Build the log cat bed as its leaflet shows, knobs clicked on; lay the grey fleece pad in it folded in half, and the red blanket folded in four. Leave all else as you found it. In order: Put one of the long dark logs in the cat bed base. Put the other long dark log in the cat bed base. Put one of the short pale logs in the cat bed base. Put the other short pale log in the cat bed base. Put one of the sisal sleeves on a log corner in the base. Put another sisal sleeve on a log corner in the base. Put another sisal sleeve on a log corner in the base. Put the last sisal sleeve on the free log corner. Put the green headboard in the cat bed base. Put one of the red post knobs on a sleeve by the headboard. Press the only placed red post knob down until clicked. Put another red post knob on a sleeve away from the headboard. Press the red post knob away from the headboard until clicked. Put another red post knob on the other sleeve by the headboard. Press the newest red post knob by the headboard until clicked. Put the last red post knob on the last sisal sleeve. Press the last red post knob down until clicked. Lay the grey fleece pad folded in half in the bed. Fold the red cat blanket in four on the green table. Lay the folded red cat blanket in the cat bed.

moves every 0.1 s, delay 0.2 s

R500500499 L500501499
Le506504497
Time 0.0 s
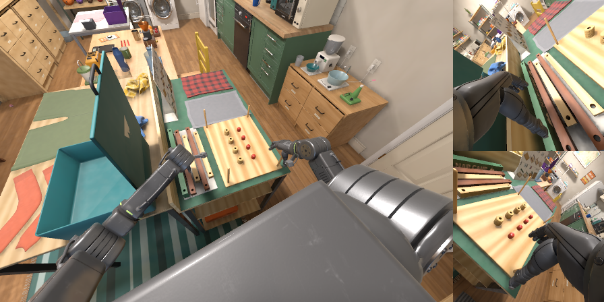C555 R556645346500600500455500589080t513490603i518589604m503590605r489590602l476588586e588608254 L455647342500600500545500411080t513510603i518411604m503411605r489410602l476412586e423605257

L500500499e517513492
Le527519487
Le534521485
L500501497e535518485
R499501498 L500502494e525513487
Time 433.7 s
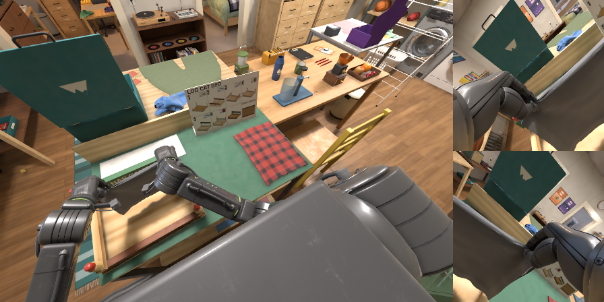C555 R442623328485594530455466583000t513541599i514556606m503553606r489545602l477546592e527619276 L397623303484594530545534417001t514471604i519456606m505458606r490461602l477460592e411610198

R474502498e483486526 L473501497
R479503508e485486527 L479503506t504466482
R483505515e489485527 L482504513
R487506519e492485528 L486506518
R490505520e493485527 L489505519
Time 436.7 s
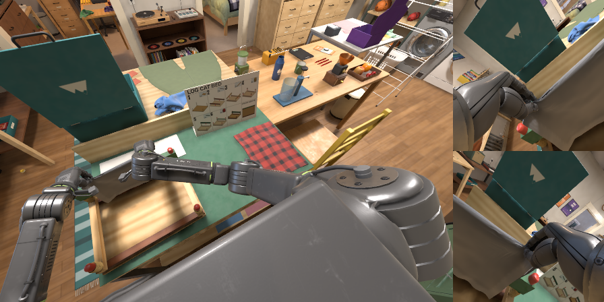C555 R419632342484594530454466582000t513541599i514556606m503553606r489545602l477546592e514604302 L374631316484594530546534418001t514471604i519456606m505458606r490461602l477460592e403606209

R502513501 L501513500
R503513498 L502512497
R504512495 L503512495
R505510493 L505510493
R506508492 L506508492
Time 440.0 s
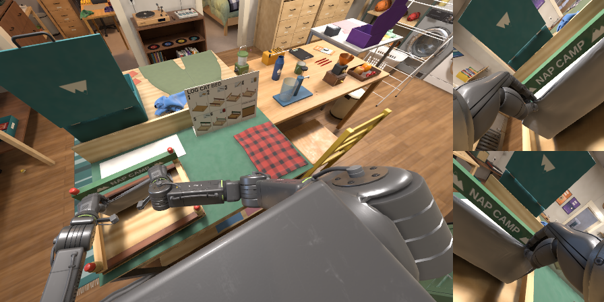C555 R428652327484594530454466582000t513541599i514556606m503553606r489545602l477546592e522611296 L382652301484594530546534418001t514471604i519456606m505458606r490461602l477460592e415611195

R506507492 L506507491
R507508490 L507509490
R508510489 L507510489e505500493
R508510488 L508510489
R508510489 L508510488
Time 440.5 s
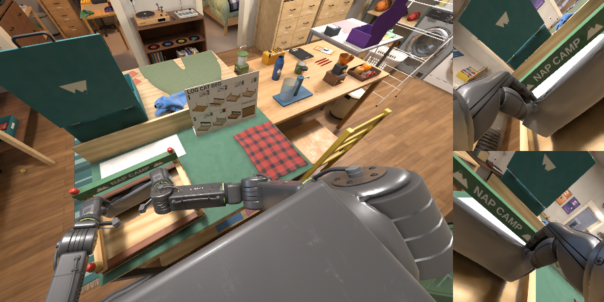C555 R429655324484594530454466582000t513541599i514556606m503553606r489545602l477546592e523613294 L384654298484594530546534418001t514471604i519456606m505458606r490461602l477460592e417612193

R508510489 L508510489
R508511488 L508510488
R508511488 L508510489
R508511488 L508511488
R508510488 L507510489
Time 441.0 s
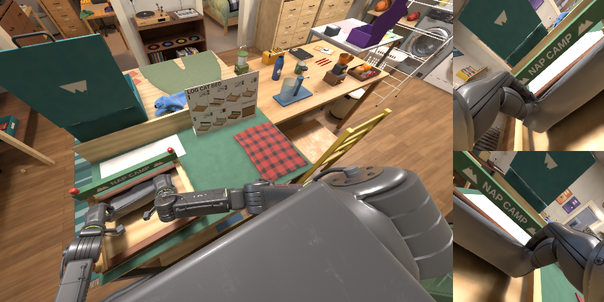C555 R432659319484594530454466582000t513541599i514556606m503553606r489545602l477546592e525614291 L387659294484594530546535418001t514471604i519456606m505458606r490461602l477460592e420612189

R507510489 L507511488
R507510489 L507510489
R508511489 L508510489
R508510488e504502496 L508510489
R508510488 L508510489
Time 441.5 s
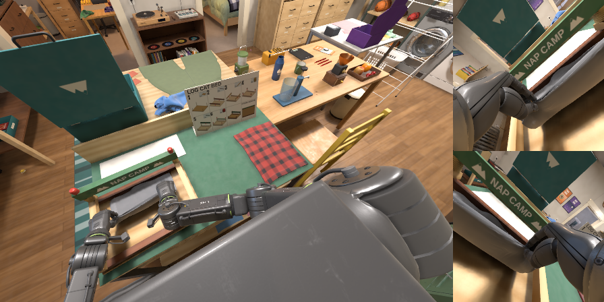C555 R434664315484594530454466582000t513541599i514556606m503553606r489545602l477546592e527616288 L389664289483594530546534418001t514471604i519456606m505458606r490461602l477460592e424612186

R507510488 L508511488499499500500
R507510489499500500500 L508511488
R507510488 L507511488
R508510488 L508510489
R508510488 L508509489
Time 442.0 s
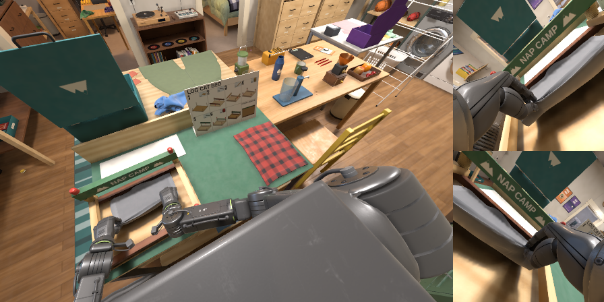C555 R437669310484594530454466582000t513541599i514556606m503553606r489545602l477546592e529617286 L392669285483594530546534418001t514471604i519456606m505458606r490461602l477460592e429613184

R508510488 L508509489
R507509489 L507508489
R506507491 L506507491
R506506491 L506506491
R506505491 L506506491
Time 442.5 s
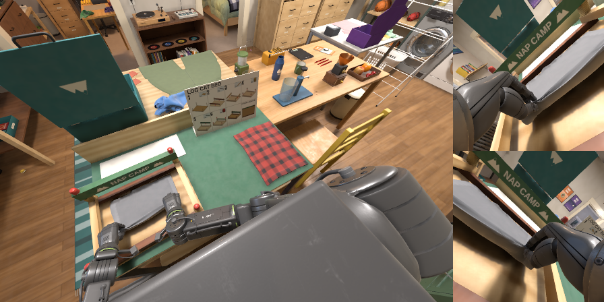C555 R440673305484594530454466582000t513541599i514556606m503553606r489545602l477546592e530618283 L395673280483594529546534418001t514471604i519456606m505458606r490461602l477460592e434613181

R507505491 L506505491
R506505491 L506504491
R506505491 L506504491
R506505491 L506505491
R506504492 L506504492
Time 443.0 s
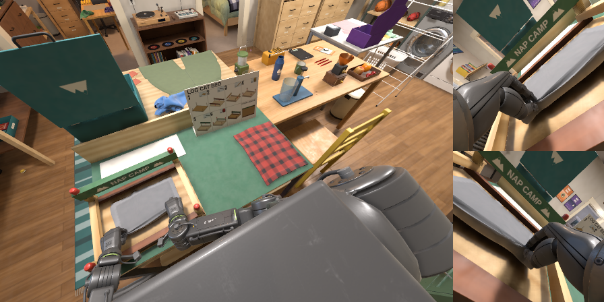C555 R442676301484594530454466582000t513541599i514556606m503553606r489545602l477546592e531619281 L396676276483594529546534418001t514471604i519456606m505458606r490461602l477460592e437613180

R505503494 L505503494
L504502496
R502501498
hold
hold
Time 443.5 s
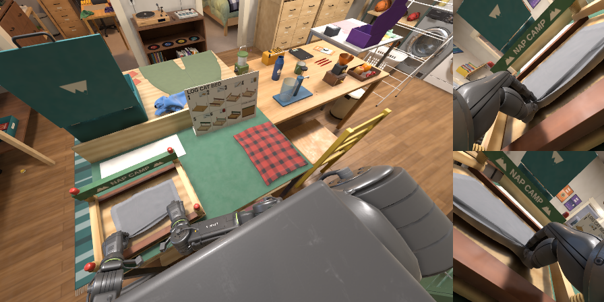C555 R443678298484594530454466582000t513541599i514556606m503553606r489545602l477546592e532620279 L398678273483594529546534418001t514471604i519456606m505458606r490461602l477460592e439612178

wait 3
R501499499
hold
hold
Rt503516492i503478492m501488495r500501500l500502500 Lt503469484i496521489m499509494r499498500l499498500
Rt501501499i503489496m501497497r500508501l499507501 Lt501485494i498506497m498498498r499491501l497489501
Rt499483505i502501499m500505499r500514500l499513501 Lt499504500i499489500m498487500r499484501l498479501
Rt498476505i499506499m500508499r501510499l500514500 Lt499512501i499483500m498483500r500483500l501481500
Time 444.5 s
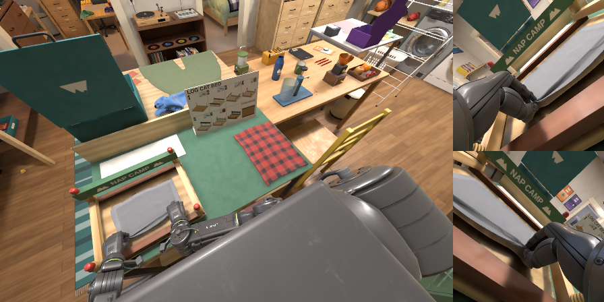C555 R443678298484594529454466582000t514541599i516556606m503553607r489545602l477546592e532620279 L398678273483594529546534418001t514471604i519456606m505458606r490461602l477460592e439612178

Rt498475504i500507499m500509499r501509499 Lt499515501i499483498m499483499r501489499l502488499
Rt499486502m500505500r500506500l501506499 Lt499511501i499490499m500491500r501491499l502494499
Rt500496500i500502500 Lt500503500i500497499l501497499
Rt500501500 Li500501500
Lt500499500m500501500
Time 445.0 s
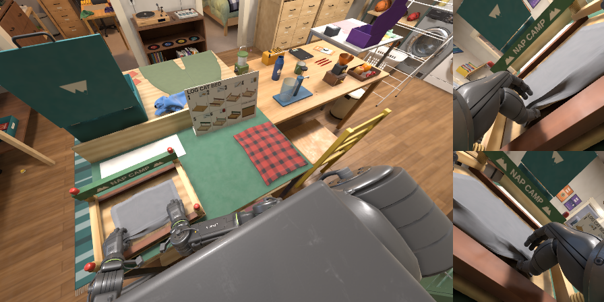C555 R443678298484594530454466582033t512516604i518561605m503562605r490560602l477562592e532620279 L398678273483594529546534418033t513483604i518438605m503438605r489442602l476438592e439612178

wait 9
R501498499 L501498499
R501495499 L501495499
R502493499e502499504 L501493499
R502491499e502499505 L502491499
R502489499 L502490498
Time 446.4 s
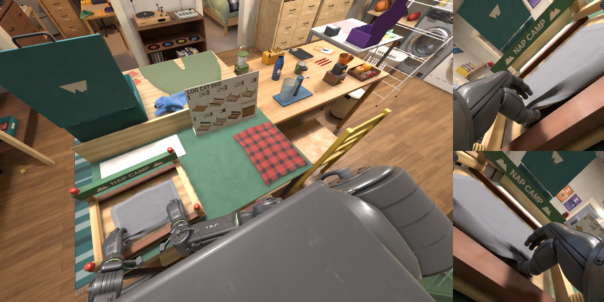C555 R443677298484594530454466582032t513517604i518562605m503562605r489562602l477564592e532620279 L398677273483594529546534418032t513483604i518439605m503438605r490438602l477436592e439612178

R502489499 L502489498
R502488498 L502488498
R502488498e504502497 L502489499
R501486499e505503493 L501487499
R501483500e506503492 L501484500
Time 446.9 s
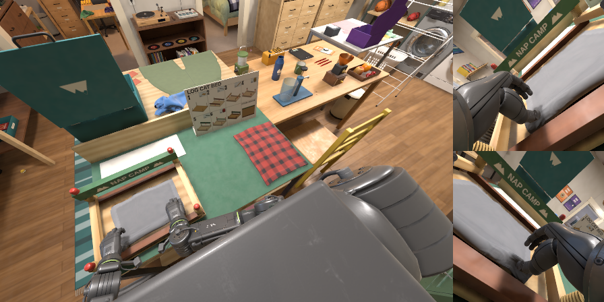C555 R444673297484594530454466582032t513517604i518562605m503562605r489562602l477564592e534620280 L399673273483594529546534418032t513483604i518439605m503438605r490438602l477436592e439611176

R501479501e506502492 L501481501
R502475503e507502491 L501477502
R504474506e509502493 L502476504
R508475510498501499500e511502495 L505475506499501500500
R514476515497501498500e515502496 L510475510498501499500
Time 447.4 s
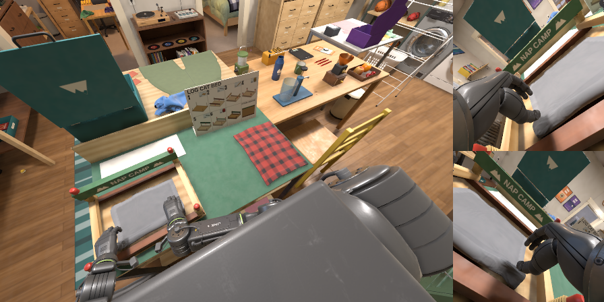C555 R444665298484594529454466582032t513517604i518562605m503562605r489562602l477564592e536621277 L399667273483594529546534418032t513483604i518439605m503438605r490438602l477436592e437609173

R521478521495501498500e519501500 L516476515496501498500
R527478527494501497500e523499508 L521476520494501497500e486504512
R531477531493502496500e524498508 L526475525493502496500e486508519
R533476533493502496500e521499500 L528474527492502496500e488511525
R532476533493502496500e518500492 L529474527492502495500
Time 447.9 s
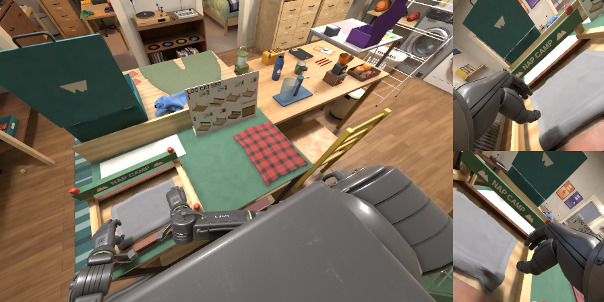C555 R450655304486596524454472584032t513517604i518562605m503562605r489562602l477564592e543621277 L403656277485596525546529416032t513483604i518439605m503438605r490438602l477436592e433608174

R530478530494501496500e513501488 L527476525493502495500
R527480527495501497500e508501489 L524478522494502496500
R523483522495501497500e503502490 L521481519495502497500
R519486518496501498500e501501494 L517485515495501498500
R515489514497501498500 L513488512496501498500
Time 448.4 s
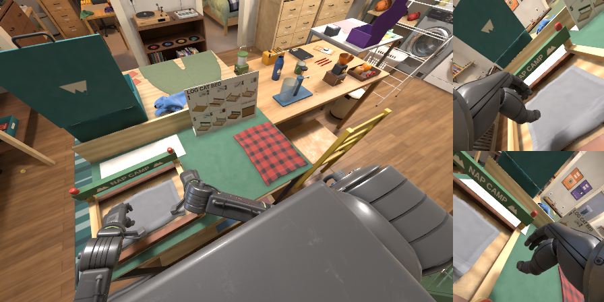C555 R463646317492599514455484588032t513517604i518562605m503562605r489562602l477564592e550621274 L414646288492599515545517413032t513483604i518439605m503438605r490438602l477436592e429614185

R511492510 L510491508
R507495506499501499500 L506494505
R504497502 L504497502
hold
hold
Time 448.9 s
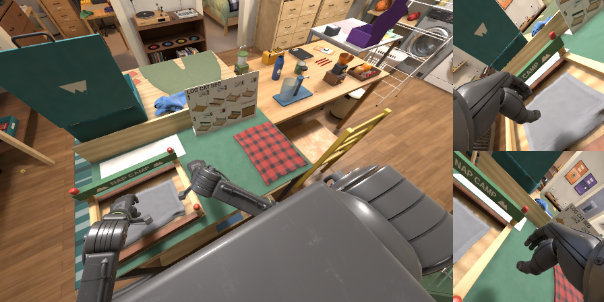C555 R469642323495599510455489589032t513517604i518562605m503562605r489562602l477564592e551621274 L420642292495599510545511411032t513483604i518439605m503438605r490438602l477436592e430617194

hold
hold
hold
B500494500
B500485500
B500474500
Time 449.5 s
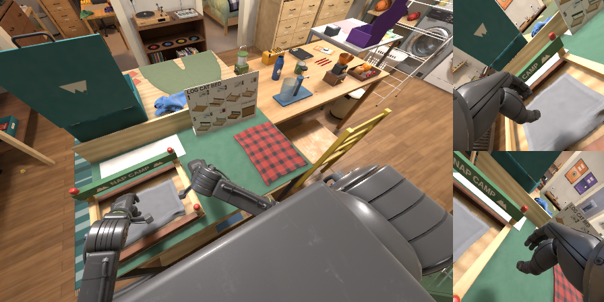C555 R469641323495599509456489589032t513517604i518562605m503562605r489562602l477564592e551621274 L420641293495599510545511411032t513483604i518439605m503438605r490438602l477436592e430617194

L506498501499500500500 B500463500
B500453499
B500446499
B500441499
B500436500
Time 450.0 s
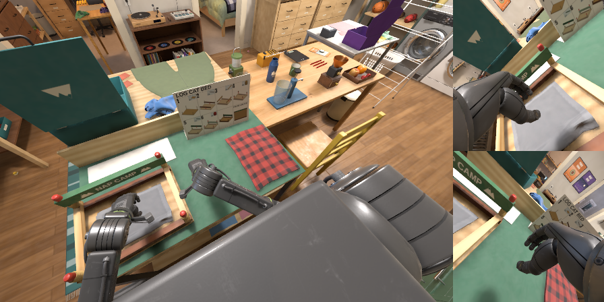C555 R470641324495599510456489589032t513517604i518562605m503562605r489562602l477564592e550621273 L421641293495599509544511411032t513483604i518439605m503438605r490438602l477436592e428617194

B500434500
B501434500
B501436499
L500500500 B500439499
B500444499
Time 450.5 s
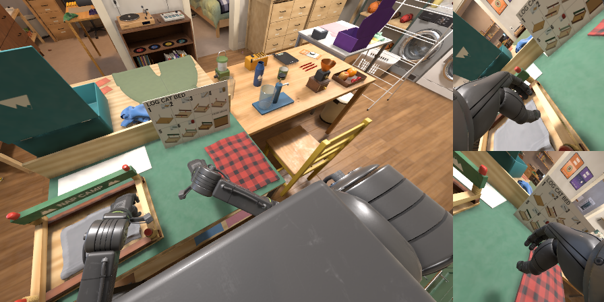C555 R469641323495599510456489589032t513517604i518562605m503562605r489562602l477564592e548621272 L420641293495599509545510411032t513483604i518439605m503438605r490438602l477436592e427617193

B500452500
B500461500
B500471500
B500481500
hold
